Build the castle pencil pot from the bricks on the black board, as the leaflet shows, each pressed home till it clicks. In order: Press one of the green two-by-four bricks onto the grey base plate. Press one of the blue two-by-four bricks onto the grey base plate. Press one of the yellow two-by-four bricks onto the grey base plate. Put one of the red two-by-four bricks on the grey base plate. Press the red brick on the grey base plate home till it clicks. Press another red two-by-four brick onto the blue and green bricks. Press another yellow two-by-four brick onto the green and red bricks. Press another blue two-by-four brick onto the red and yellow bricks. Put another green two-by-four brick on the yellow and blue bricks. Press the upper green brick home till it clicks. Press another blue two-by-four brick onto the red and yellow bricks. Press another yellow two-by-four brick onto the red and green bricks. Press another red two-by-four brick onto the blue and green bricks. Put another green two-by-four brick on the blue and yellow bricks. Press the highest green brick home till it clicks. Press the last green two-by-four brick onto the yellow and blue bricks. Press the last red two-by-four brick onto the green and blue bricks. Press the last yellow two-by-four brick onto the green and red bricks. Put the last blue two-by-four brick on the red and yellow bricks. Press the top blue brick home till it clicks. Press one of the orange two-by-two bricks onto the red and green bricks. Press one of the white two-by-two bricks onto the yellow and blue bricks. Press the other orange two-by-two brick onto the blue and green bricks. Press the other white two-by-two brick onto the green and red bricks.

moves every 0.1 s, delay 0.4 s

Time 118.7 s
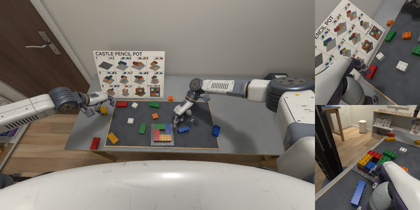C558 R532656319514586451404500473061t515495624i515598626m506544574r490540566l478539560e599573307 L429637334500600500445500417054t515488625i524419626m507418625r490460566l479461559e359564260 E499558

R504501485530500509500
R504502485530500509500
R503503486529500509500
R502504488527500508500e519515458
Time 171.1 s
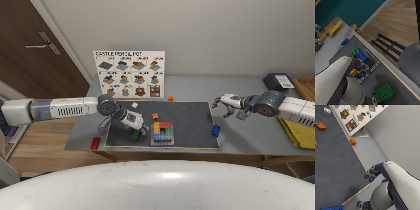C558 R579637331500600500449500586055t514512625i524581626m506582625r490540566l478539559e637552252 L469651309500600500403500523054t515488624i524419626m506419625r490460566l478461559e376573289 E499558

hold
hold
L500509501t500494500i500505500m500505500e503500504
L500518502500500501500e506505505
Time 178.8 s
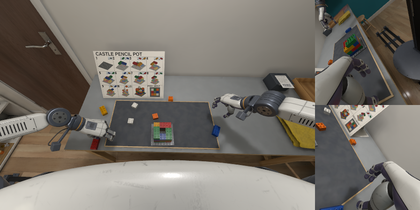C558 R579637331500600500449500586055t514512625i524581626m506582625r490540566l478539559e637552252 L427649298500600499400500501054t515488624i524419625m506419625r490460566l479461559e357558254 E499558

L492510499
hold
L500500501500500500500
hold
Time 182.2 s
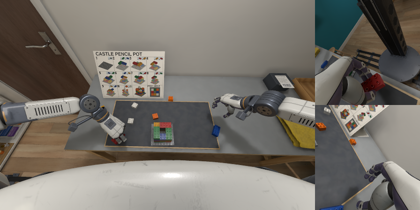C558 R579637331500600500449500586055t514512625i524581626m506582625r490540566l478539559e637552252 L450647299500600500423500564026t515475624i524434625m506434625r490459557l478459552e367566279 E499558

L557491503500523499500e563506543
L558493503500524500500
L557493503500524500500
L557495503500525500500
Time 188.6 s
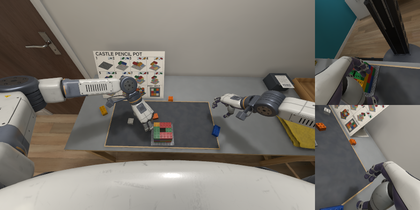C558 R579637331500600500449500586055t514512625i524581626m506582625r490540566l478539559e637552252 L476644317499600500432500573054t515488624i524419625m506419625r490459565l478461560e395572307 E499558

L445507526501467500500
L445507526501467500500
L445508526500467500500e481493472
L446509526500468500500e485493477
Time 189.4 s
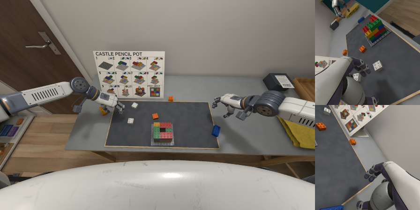C558 R579637331500600500449500586055t514512625i524581626m506582625r490540566l478539559e637552252 L433648338500600499400500495054t515488624i524419625m506419625r490460566l479461559e368566281 E499558

L475514512500480500500
L485512507500487501500
L494508503500494500500
hold
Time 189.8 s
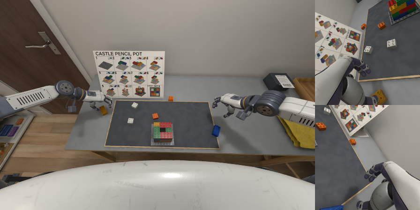C558 R579637331500600500449500586055t514512625i524581626m506582625r490540566l478539559e637551252 L415652346500600500411500454054t515488624i524419625m506419625r490460566l479461559e364565273 E499558

hold
hold
L499511503501504501500t500495500i500505500m500505500
L498522505501507501500
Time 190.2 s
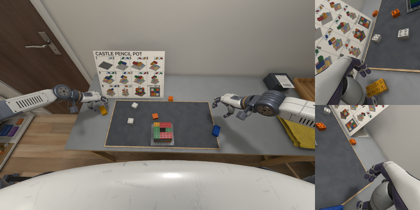C558 R579637330500600500449500586055t514512625i524581626m506582625r490540566l478539559e637551252 L409656349500600499420500441054t515488624i524419625m506419625r490460566l479461559e363565272 E499558

L498526504t500495500i500505500m500505500
L499521502500503500500t500496500i500505500m500505500e507511508
L500514500i500505500m500505500e505506506
L500508500t500497500i500505500m500505500
Lt500497500i500505500m500505500
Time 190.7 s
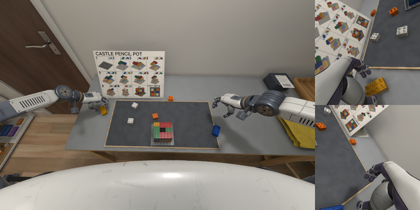C558 R579637331500600500449500586055t514512625i524581626m506582625r490540566l478539559e637551252 L409660350499600500417500444046t515484624i524423625m506423625r490460566l479461559e365568274 E499558

L500502500t500497500i500505500m500505500
Lt500496500i500505500m500505500
Li500505500m500505500
Lt499500500i499501500m500501500
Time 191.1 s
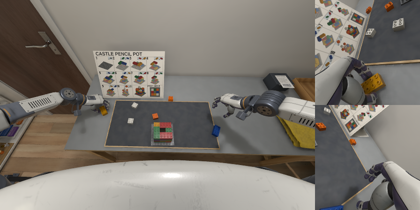C558 R579637331500600500449500586055t514512625i524581626m506582625r490540566l478539559e637552252 L409666350500600500416500446037t515480624i524429625m506429625r490460566l479461559e367572276 E499558

L500499500t500491498i499504498m500504498r500499499l500500499
L501493499t501482496i499508498m500507497r500500497l501500497
L504484498500501500500t502477494i499510497m499510496
L516477494500503500500r500500497l501499497
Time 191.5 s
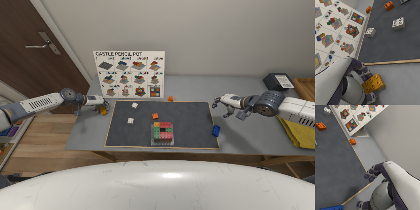C558 R579637331500600500449500586055t514512625i524581626m506582625r490540566l478539559e637552252 L409667350500600500416500446029t515478624i524434626m506434626r490460566l479461559e367572276 E499558

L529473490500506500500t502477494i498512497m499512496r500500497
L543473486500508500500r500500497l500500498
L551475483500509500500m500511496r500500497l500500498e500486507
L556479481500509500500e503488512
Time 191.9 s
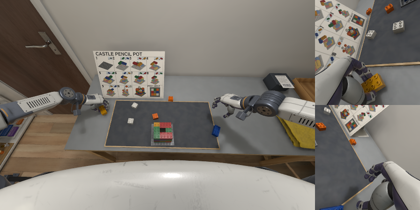C558 R579637330500600500449500586055t514512625i524581626m506582625r490540566l478539559e637552252 L410663349499600500415500447026t515476624i524435625m506435625r490460563l479461557e366571275 E499558

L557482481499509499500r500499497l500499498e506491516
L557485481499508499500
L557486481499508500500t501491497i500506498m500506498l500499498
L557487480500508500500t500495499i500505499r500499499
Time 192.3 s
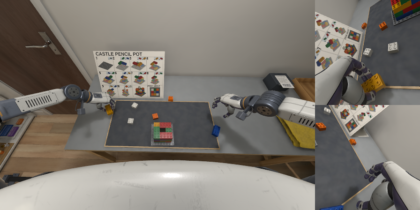C558 R579637331500600500449500586055t514512625i524581626m506582625r490540566l478539559e637552252 L426653344499600501410500456026t515476624i523435626m506435625r490460560l479460554e365566276 E499558

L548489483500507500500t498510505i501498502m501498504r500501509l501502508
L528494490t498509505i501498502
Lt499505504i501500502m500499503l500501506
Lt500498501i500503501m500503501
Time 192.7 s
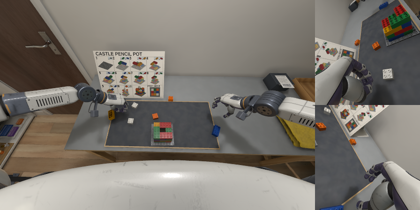C558 R579637331500600500449500586055t514512625i524581626m506582625r490540566l478539559e637552252 L448647337499600500406499466000t517455619i523446623m506447621r490459557l478459552e368563282 E499558

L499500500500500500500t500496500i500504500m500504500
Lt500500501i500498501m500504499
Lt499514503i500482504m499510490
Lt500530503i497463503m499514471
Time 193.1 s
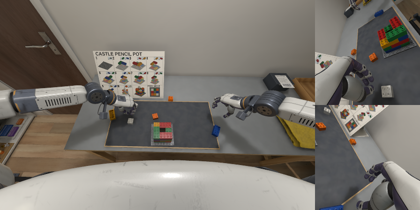C558 R579637331500600500449500586055t514512625i524581626m506582625r490540566l478539559e636552252 L458645333499600500404499471003t515463624i524444626m506445625r490460566l479461560e372564288 E499558

Lt501538500i494459498m499508459
L500500500t501535497i492470495m501499466
Lt500524495i494482495m501494480
hold
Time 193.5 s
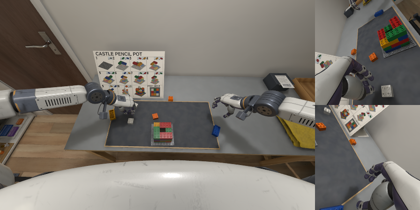C558 R579637331500600500449500586055t514512625i524581626m506582625r490540566l478539559e637552252 L458645333499600500404499471009t514469627i524434629m506455618r490460566l479461560e372564288 E499558

hold
hold
L498497501500495502500t500493501i500505501
L496495502499489504500
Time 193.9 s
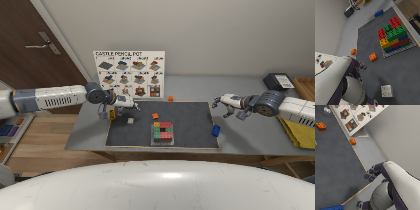C558 R579637331500600500449500586055t514512625i524581626m506582625r490540566l478539559e637552252 L458645333499600500404499471067t515509624i516397625m506457576r490460566l479461560e372564288 E499558

L492495503498482507500t500495501
L489498504498477509500t500493501i500501500m500500499r500500499
L487500506499473511500t500500501i499497498r500499500
L485502506500471512500t500496501i499497499
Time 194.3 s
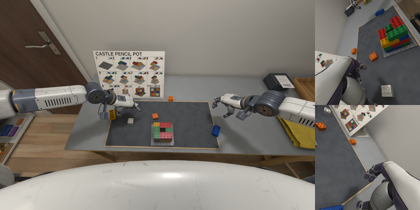C558 R579637330500600500449500586055t514512625i524581626m506582625r490540566l478539559e637552252 L458644333498600500406498467064t515508624i515401626m506456575r490460566l479461560e372563288 E499558

L485503507501471513500t500491501i500502500m500500497r500500498l500499498
L484504507502471513500t501483501i501510501r500500497l501500497
L484506508503471513500t501481500i501515501m501500497l501499497
L484507507504472513500t500488500i500508500m501500497r500500497l501499498e513509513
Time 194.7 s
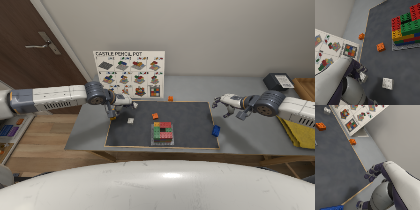C558 R579637331500600500449500586055t514512625i524581626m506582625r490540566l478539559e637552252 L453644335486599495421486441057t515503625i515407627m506456574r490460566l479461559e371563287 E499558

L484509507505472514500t499517498i499484497m500500502r500500502l500500502e516510516
L484509507506473515500i499480497m500500505r500500502l500501503
L483512506506473516500i499483497
L483513506507474516500i500488497m500500502r500500502
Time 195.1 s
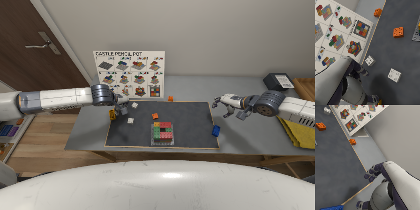C558 R579637331500600500449500586055t514512625i524581626m506582625r490540566l478539559e637552252 L446645337473596490452478415029t516485626i516424629m506456570r490460563l479460556e374567289 E499558

L484514506508474516500l500500501
L485516506509475516500
L488517505509477515500e529519515
L490519504509480514500
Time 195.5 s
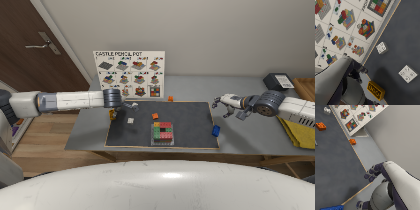C558 R579637331500600500449500586055t514512625i524581626m506582625r490540566l478539559e637552252 L438649340458590485494480402056t514504624i515409628m507456574r490460565l479461559e382573296 E499558

L493517503507486511500
L495516501504491507500
L497509500
hold
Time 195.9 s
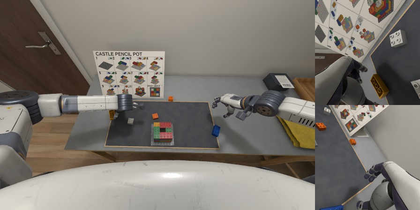C558 R579637331500600500449500586055t514512625i524581626m506582625r490540566l478539559e637552252 L433655342448583481524492403058t515504624i515406627m506456574r490460566l479461560e390580300 E499558

L500501500
hold
hold
hold
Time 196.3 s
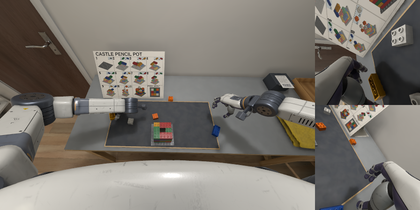C558 R579637330500600500449500586055t514512625i524581626m506582625r490540566l478539559e637552252 L431659342444580479535500406058t515504624i515406627m506456574r490460566l479461560e397585302 E499558

L495506498500503500500t501494500i500497498
L491511497500505500500
L488514496t500494500
L490512497500502500500t500494500i500496498
L494509498t500494500i500496498
L497506499t500494500i500496498
